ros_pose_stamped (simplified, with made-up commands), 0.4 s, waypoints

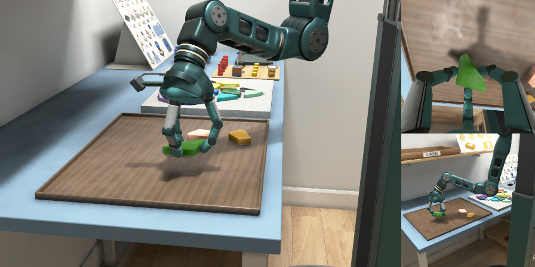R 361 270 60, 0 1 -100, -46 -89 0, 46, tips 0 -31 152, 27 16 153, -27 15 152. Base. Camera 262 1184 395, 8 -94 -32, -100 -8 0
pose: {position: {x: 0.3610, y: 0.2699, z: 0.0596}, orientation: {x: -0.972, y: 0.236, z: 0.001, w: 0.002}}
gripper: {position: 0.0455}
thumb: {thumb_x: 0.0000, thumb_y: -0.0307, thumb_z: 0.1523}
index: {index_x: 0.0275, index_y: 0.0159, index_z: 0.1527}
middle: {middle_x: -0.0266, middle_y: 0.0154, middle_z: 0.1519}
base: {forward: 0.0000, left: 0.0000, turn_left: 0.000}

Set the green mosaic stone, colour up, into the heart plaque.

pose: {position: {x: 0.4032, y: 0.1300, z: 0.0790}, orientation: {x: -0.929, y: 0.371, z: 0.008, w: 0.014}}
gripper: {position: 0.0305}
thumb: {thumb_x: 0.0000, thumb_y: -0.0253, thumb_z: 0.1506}
index: {index_x: 0.0197, index_y: 0.0115, index_z: 0.1500}
middle: {middle_x: -0.0211, middle_y: 0.0126, middle_z: 0.1500}
